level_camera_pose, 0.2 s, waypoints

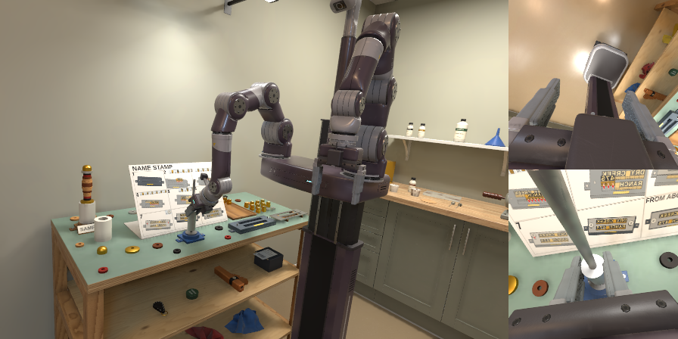R -210 390 1094, -52 67 54, 72 0 70, 29. L 222 170 707, 1 100 1, -81 0 59, 94. Base. Camera 1363, 2 18 98, 100 -10 0
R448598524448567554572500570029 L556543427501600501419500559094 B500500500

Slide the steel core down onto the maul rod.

R448600524448567553572500570053 L555543427501600501420500560094
